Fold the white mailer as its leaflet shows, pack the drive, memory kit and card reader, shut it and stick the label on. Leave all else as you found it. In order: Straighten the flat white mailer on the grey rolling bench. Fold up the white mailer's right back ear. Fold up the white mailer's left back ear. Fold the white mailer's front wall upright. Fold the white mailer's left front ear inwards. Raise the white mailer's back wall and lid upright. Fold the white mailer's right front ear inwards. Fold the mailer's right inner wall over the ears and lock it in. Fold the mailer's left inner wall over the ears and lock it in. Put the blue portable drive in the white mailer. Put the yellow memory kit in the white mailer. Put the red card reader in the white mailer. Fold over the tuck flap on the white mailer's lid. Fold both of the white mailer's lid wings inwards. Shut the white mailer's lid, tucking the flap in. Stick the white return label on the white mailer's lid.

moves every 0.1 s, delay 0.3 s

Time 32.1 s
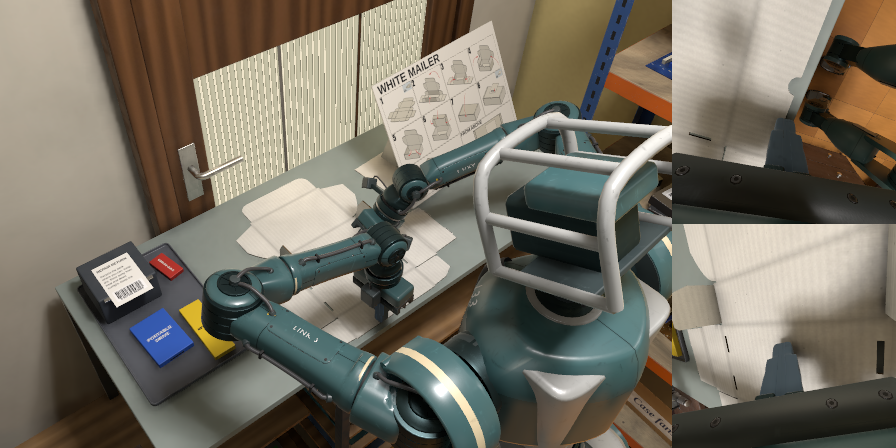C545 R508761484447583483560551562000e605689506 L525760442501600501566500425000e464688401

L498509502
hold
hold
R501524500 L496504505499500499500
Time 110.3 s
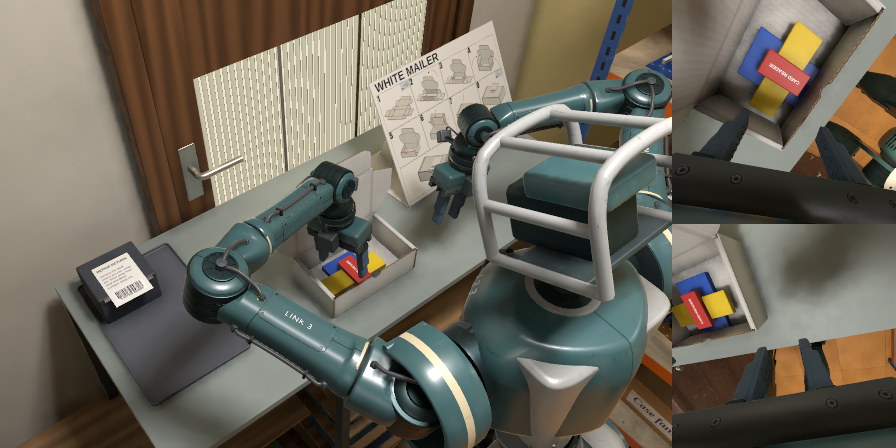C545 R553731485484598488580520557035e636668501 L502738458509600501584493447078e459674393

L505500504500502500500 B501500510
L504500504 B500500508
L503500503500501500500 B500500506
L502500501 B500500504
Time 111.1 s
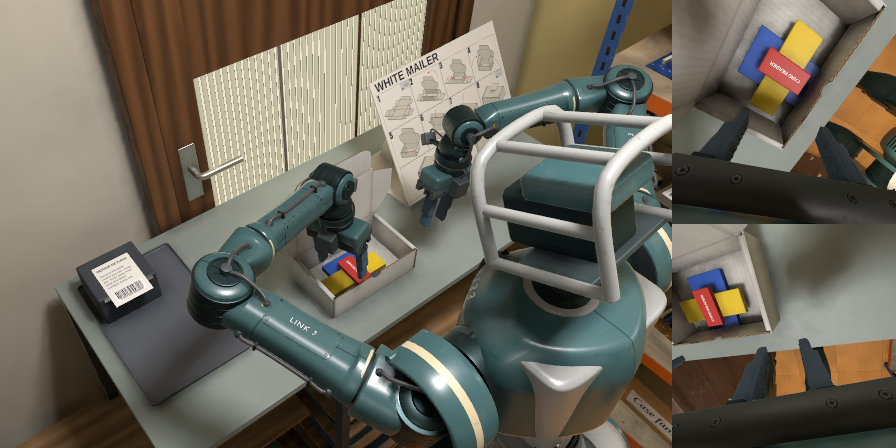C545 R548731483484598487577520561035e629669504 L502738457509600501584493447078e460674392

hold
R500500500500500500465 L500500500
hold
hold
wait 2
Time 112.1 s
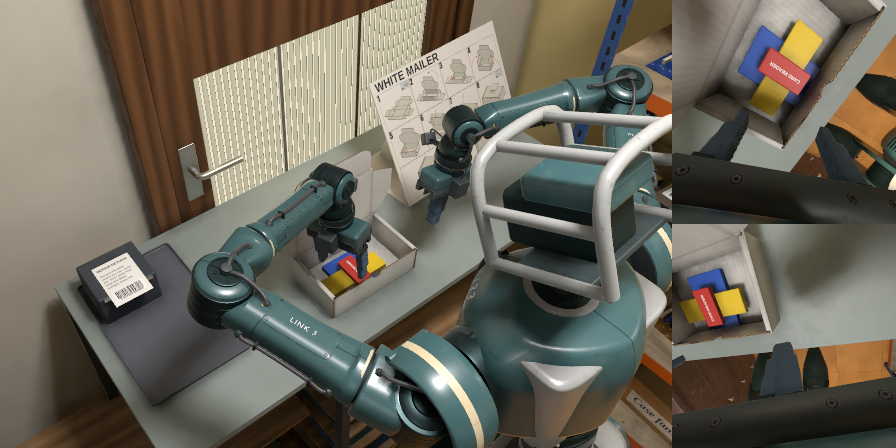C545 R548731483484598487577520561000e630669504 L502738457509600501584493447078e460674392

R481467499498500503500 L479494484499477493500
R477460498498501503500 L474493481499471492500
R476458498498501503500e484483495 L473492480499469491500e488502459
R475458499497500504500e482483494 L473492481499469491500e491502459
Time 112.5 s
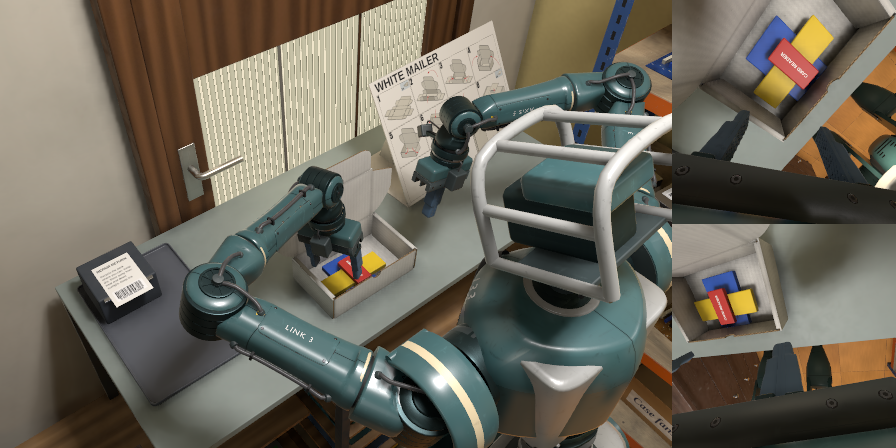C545 R543722483481597485576524560000e627666504 L497737453515599503593487467078e456675384

R471462501497500504500e479486495 L470492483498469491500e493504461
R467467504497500504500 L467492487498469491500e496504466
R461474508497500504500 L461491494499470491500
R456481511497500504500 L457490499499472492500
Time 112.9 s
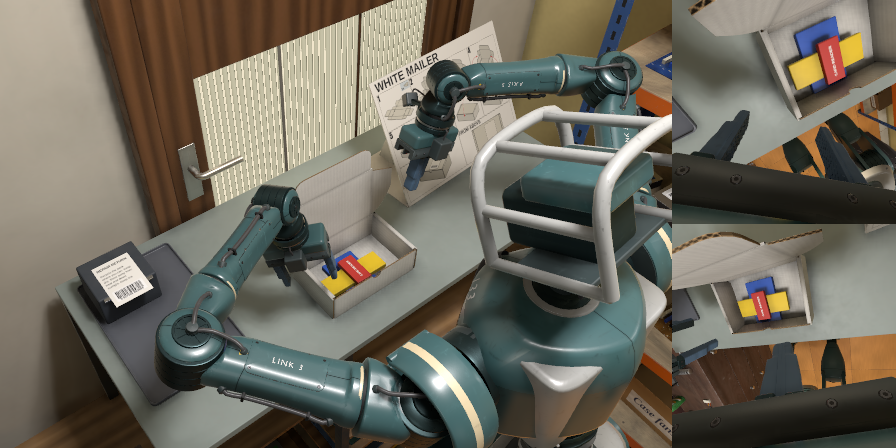C545 R531704483476595481575530558000e618659501 L484733445525596511595474514078e452676365

R454489513498500503500 L463491503499478494500
R456496513499500502500 L473494505499485496500
R464502511 L486497503500492498500
R474504508 L496499501
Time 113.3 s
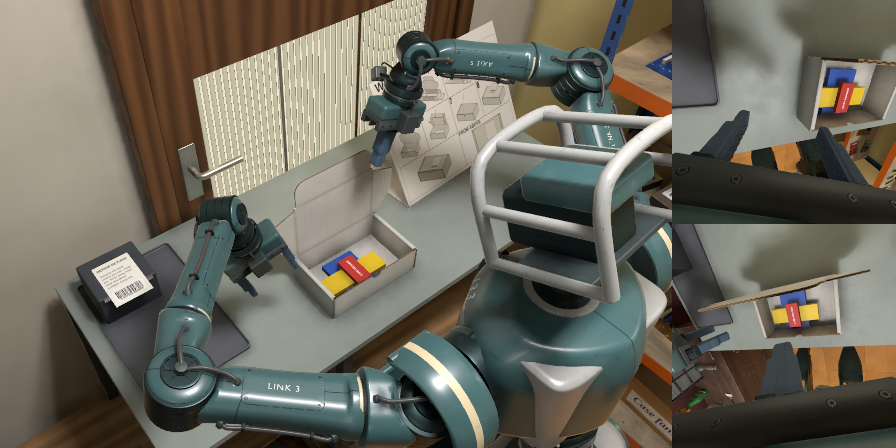C545 R513695487472593477574536557000e602658499 L467729443530593521578464551078e452678356

R487502504
hold
R501500501500501501500
hold
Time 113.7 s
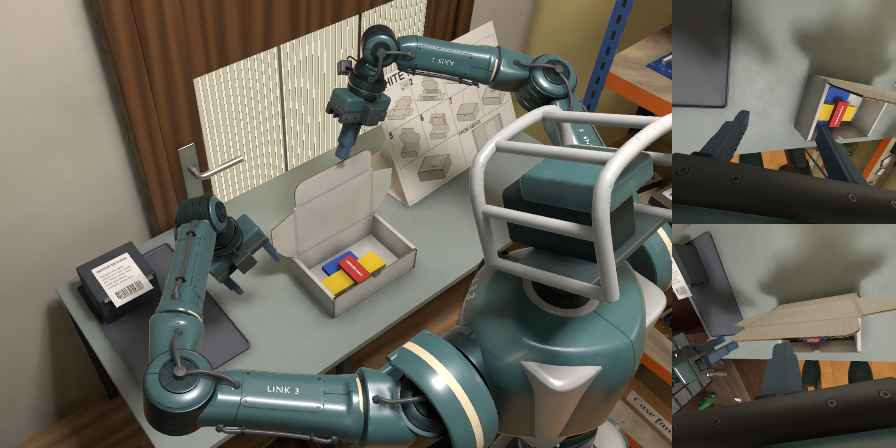C545 R501696491471593477573537557000e590659496 L463728444530593524573462557078e452678356

hold
hold
hold
R500500501
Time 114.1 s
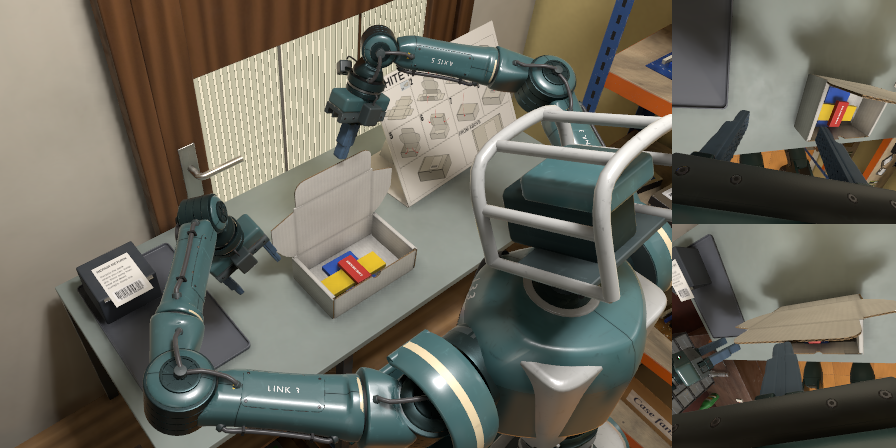C545 R501696491470593477573538556000e590660497 L464728444530593523573462556078e452678356

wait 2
R499501500 L500500500500500500460
R495505497500499500500 L500500500500500500460
R492509495500498500500e493500497 L500500500500500500460
R496509494 L500500500500500500460
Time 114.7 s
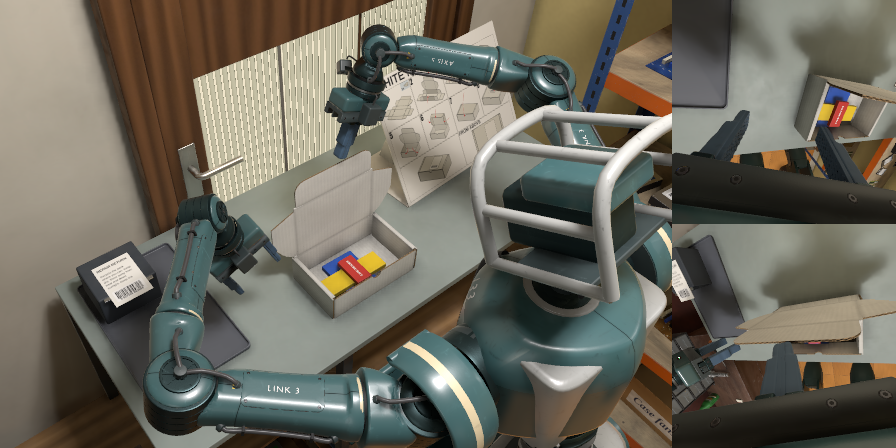C545 R501696491470593477573538556000e590660497 L464728444530593523573462556077e452678356

R502507494 L500500500500500500460
R507505492502500501500 L500500500500500500460
R509505491504500502500 L500500500500500500463
R510509489505500504500
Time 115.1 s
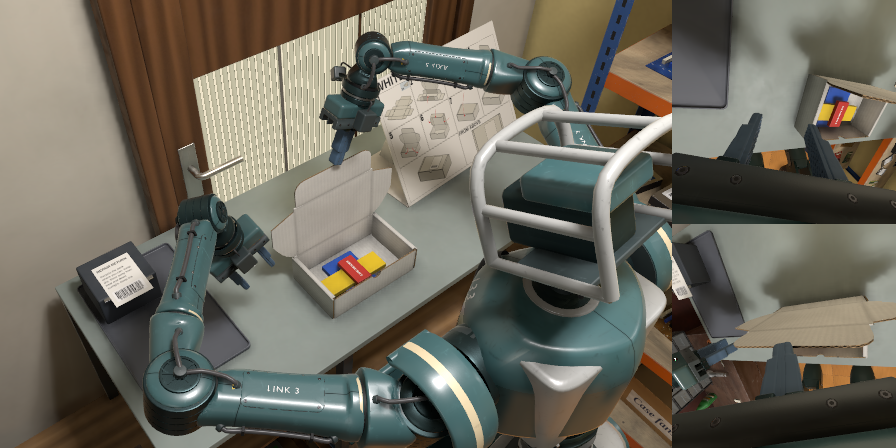C545 R499699489471593477572538558000e589660496 L464728444530593523573462556041e452678356

R511513488506500505500
R511518488508500505500
R511524489510500506500 L499501502499500500500
R510531491512500506500 L499501505
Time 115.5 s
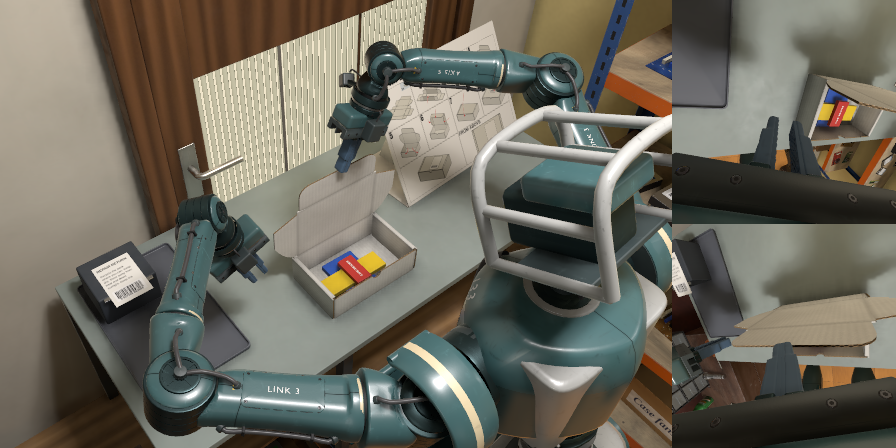C545 R503700484465592482570538560000e597658498 L464728444530593524574462556005e452678356

R507539494512500506500 L498501509499500501500
R504538499513500508500 L498501513498499502500
R502531502514500510500 L499499514497499503500
R498529506514501511500e499498499 L499499514497499503500
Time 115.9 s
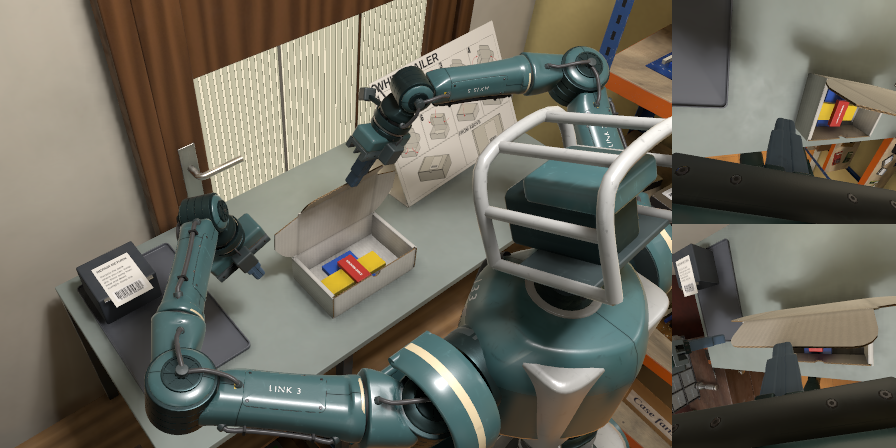C545 R507707478454589497565536566000e605656499 L464728445529593523574463557000e452678358

R495526507513500510500e495501500 L499500515498500503500
R503515494508500506500e498500500 L498500515498500503500
R516504484e507496499 L499499514498499503500
R527499495496500497500 L499499512498499503500
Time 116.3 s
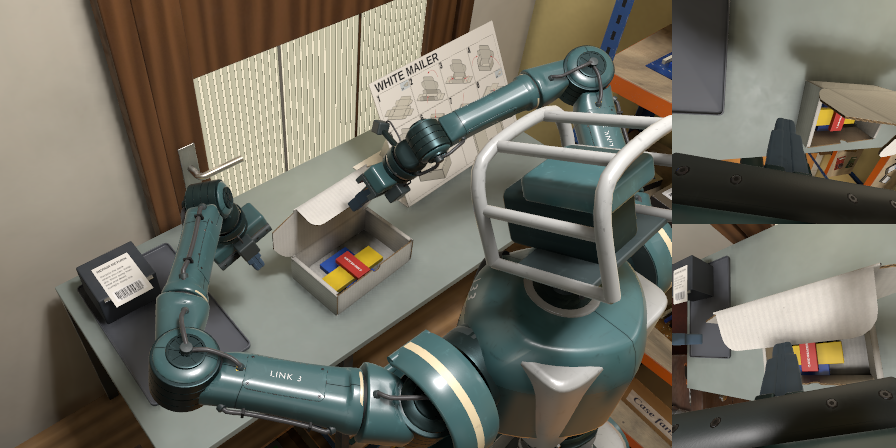C545 R507720480440579515560532573000e606656499 L463728451525595519574468559000e452676366

R534501513490499493500 L499500509e503495511
R537502526487499492500 L500500506500500501500
R538502532486499492500 L500500502500500501500
R537502535486499491500 L500500499
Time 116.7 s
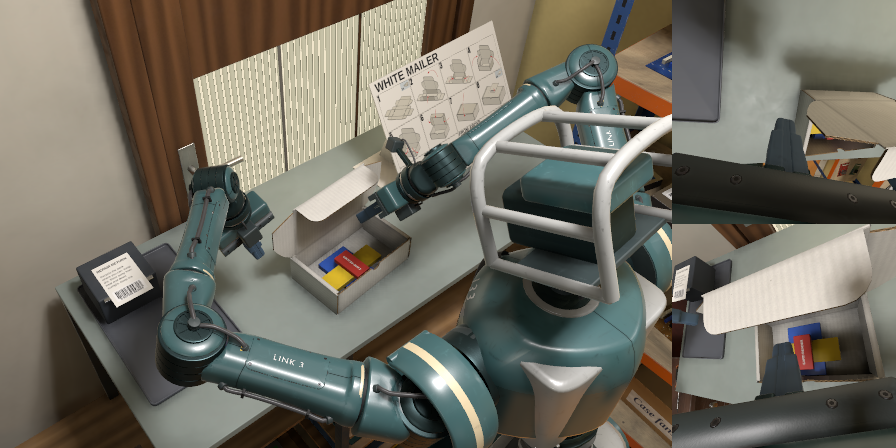C545 R515722478440579515560532573000e615656500 L462728456521596516575473560000e454674373

R533503537487499491500
R529504540488500490500e519517502
R523504540489500489500e503508502
R506505538493500486500e478499505
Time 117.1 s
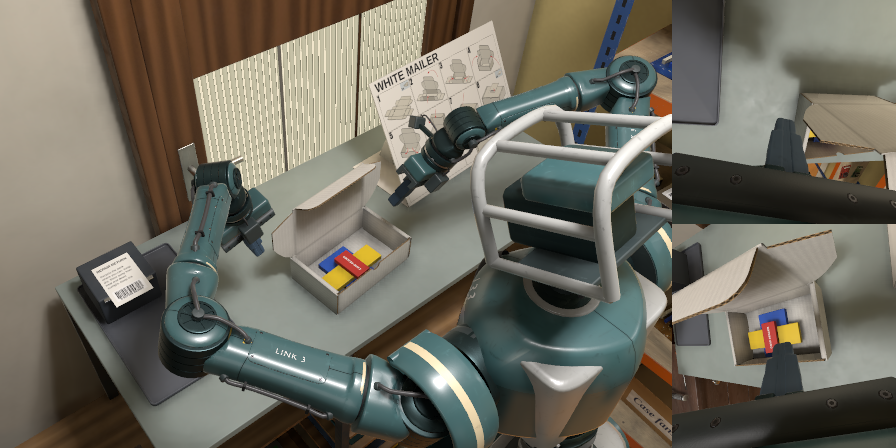C545 R532723492451587497564539567000e634667503 L462728457520597516575474560000e454674373

R490507535497500484500e455493506
R483506527499501486500
R485504518500501490500
R492501509501500495500
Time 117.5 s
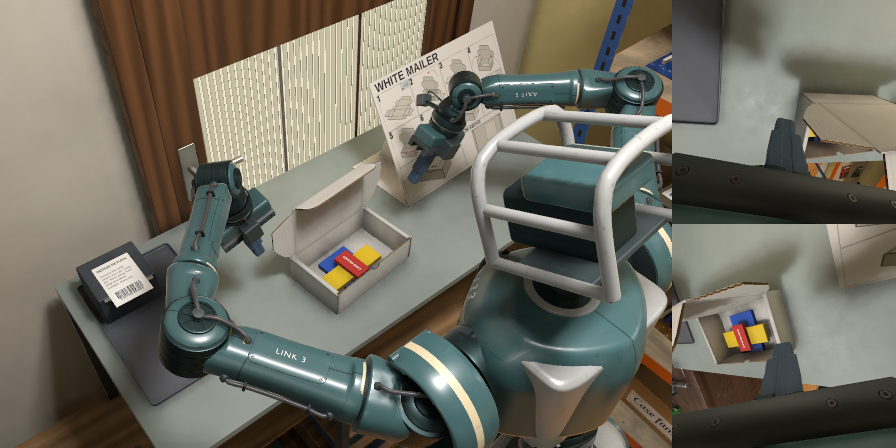C545 R538725509467593484571535561000e626667504 L463728457520597516576474560000e454674373

R498501503501500498500
hold
hold
R486499505502495498500 L507500504498495502500
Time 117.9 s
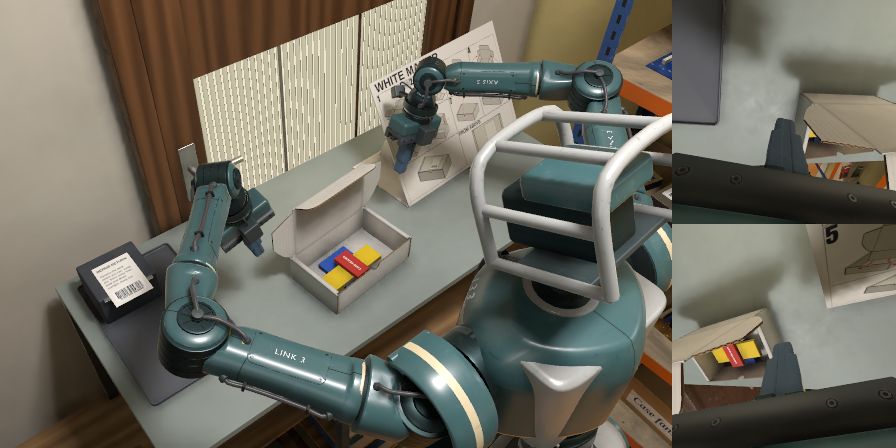C545 R533727516480597484575526561000e616667505 L462728457520597516575474560000e454674373

R475499510504490496500 L514500508497490504500
R480501505503493497500 L513500508497493503500
R492501497501498499500 L509500504
R500499493 L508499499500499500500
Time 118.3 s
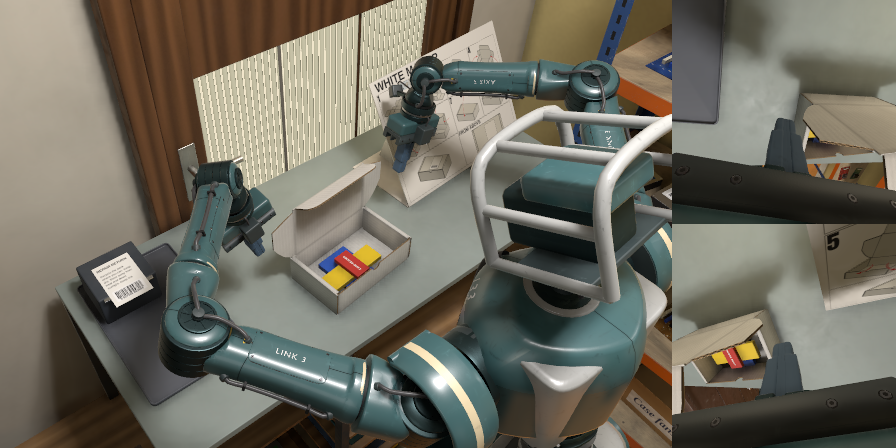C545 R529726518483597485572523565000e608667504 L465728459517597516573477565000e455672375

R504499492 L508500496
R505499490 L509500495
R504499488 L511500495
R503499486498500502500 L514500496502501498500
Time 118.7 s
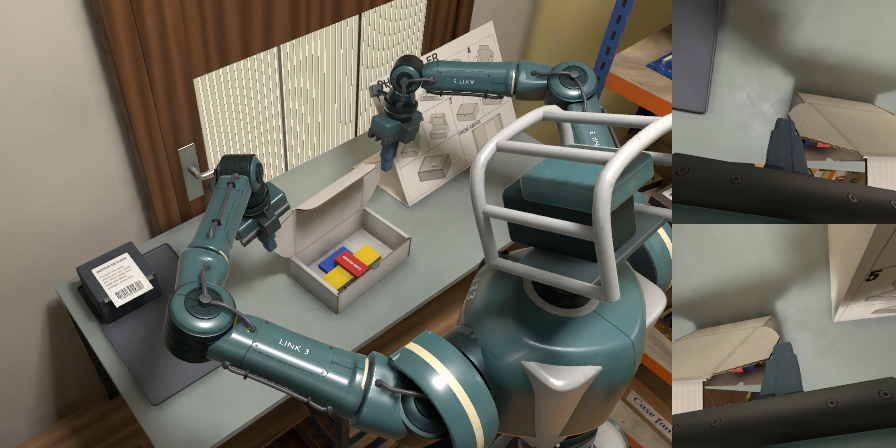C545 R526727517485598486570520568000e606667504 L469728460514598514570480569000e455671376

R500499483496499504500e509498500 L517500499504501496500e499499494
R497499479495499506500 L521499502505501494500
R494500476493499507500 L524499505507501493500
R492500478492500507500 L522500507508500492500
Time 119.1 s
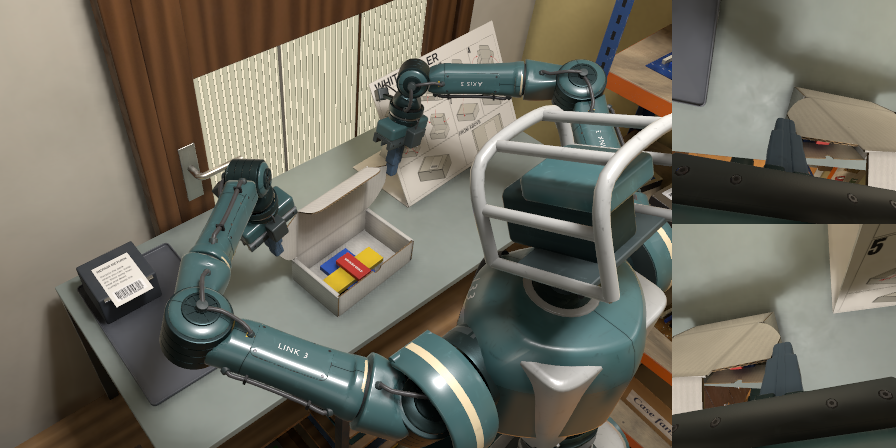C545 R529727513484598485570522568000e610666504 L473728457515598516569478569000e455671373

R489500478492500508500 L521501510508500492500
R486501481493500507500 L519500513506500493500
R487500486494500505500 L516500513504500494500
R501498501497502502500 L500498499502498496500
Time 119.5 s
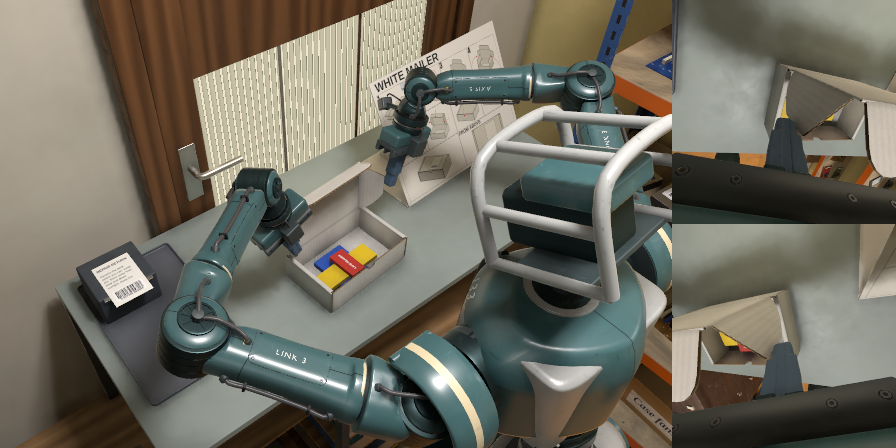C545 R526727503475594476567535565000e614668505 L482728459525593525567464565000e454674372

R518495516499505499500 L482495482499495499500e497498479
R524491525498507497500 L472492476497493499500
R521490529497508497500e513498499 L470491480497493498500
R508493525497507497500e502497499 L475493494497493497500
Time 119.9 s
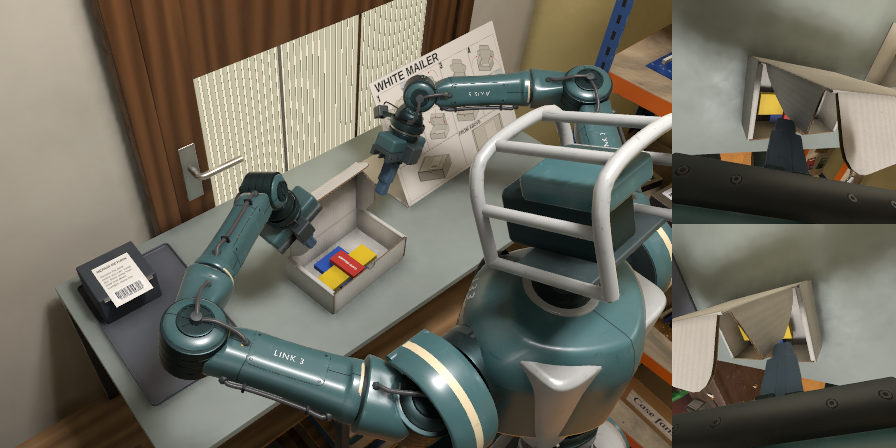C545 R524726501469590470567543561000e616670506 L485728461531590530562457565000e453675369

R497494517498506498500 L483494505498494498500
R494497509 L492496506499496499500
L498499502
R500500500 L500500500
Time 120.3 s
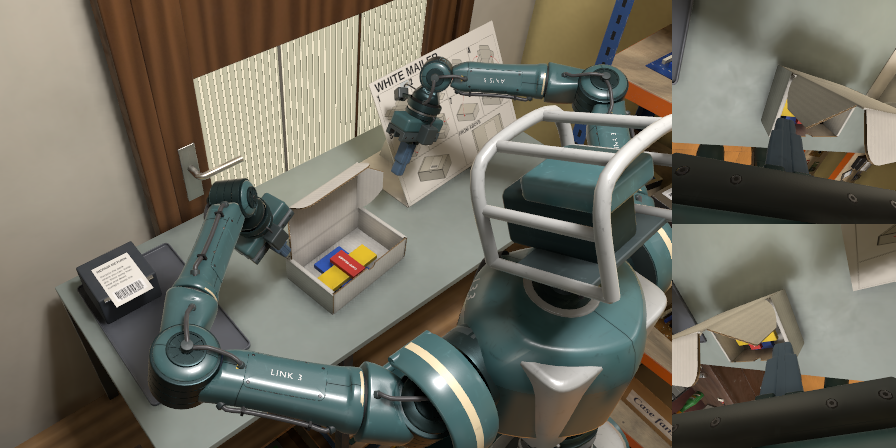C545 R531722512470590470575542552000e618669505 L473724455531590530554458573000e452675364

hold
R497499501500501500500 L499500502499500500500
R484497503499503499500 L495497513499497499500
R471496504498504498500 L492495524498494498500
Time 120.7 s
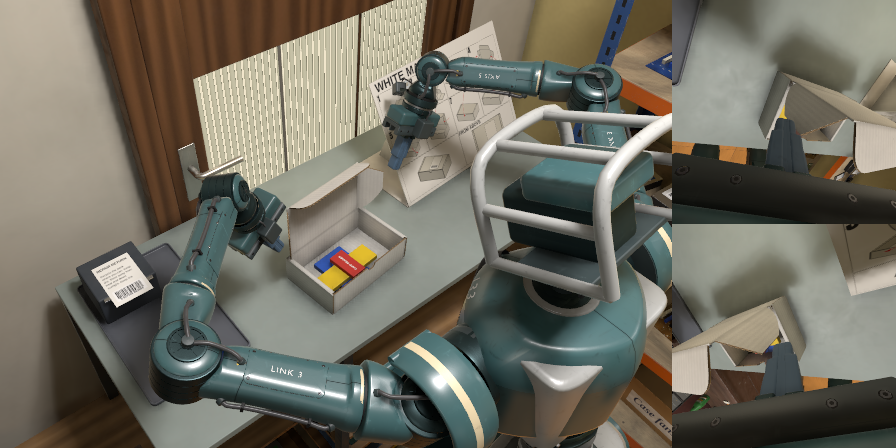C545 R530722513469591470576542550000e617669505 L472723456530590530552458575000e452674364

R468497496498504498500 L501497527498494498500
R473497487499504499500 L513498525499496499500
R481498484 L517498518500498500500
R489500484 L516499511e505493511
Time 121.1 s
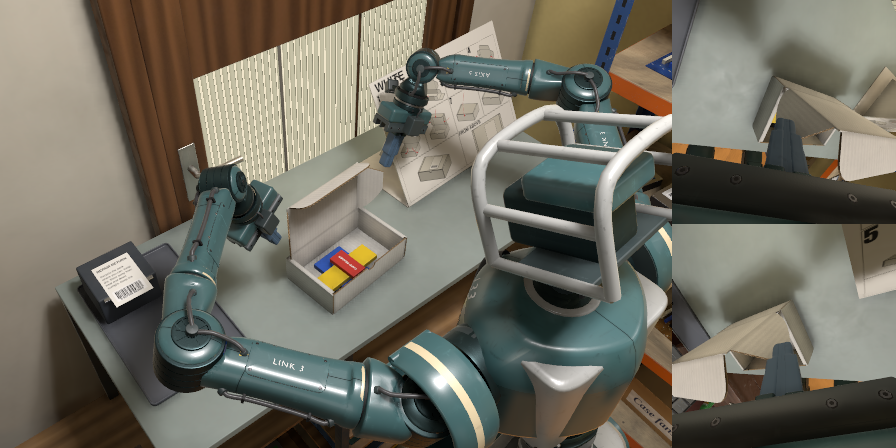C545 R521721514470591470579541546000e606669505 L470722463530591530546459578000e454674373

R500502482503500503500e512493499 L518501499504500503500
R512505480507500507500e530489500 L521504488507500506500
R517508479509500510500e539493501 L522507483510500509500
R516511481510500511500 L520510484511500510500
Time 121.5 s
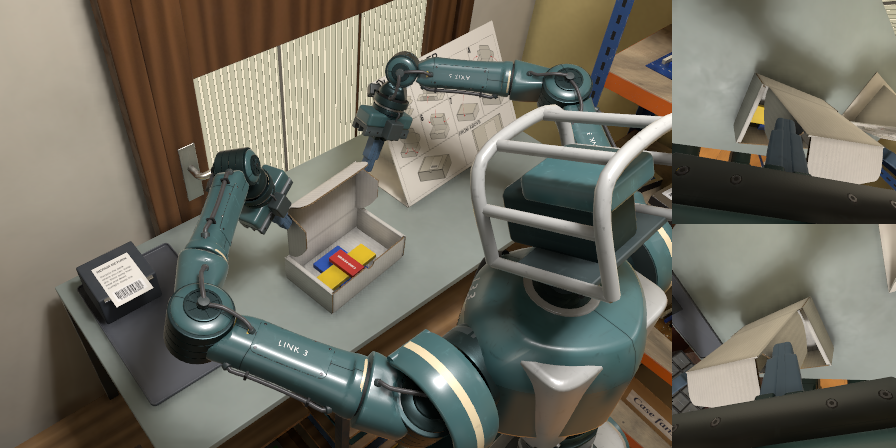C545 R514720508469591471580541544000e605667504 L476722470529591530544459580000e455671376

R515513482511499511500 L519513485512501510500
R515516481511499511500 L519516484512501510500
R515519482510499512500 L518519485512501510500
R514520483510499512500 L517521486511501510500
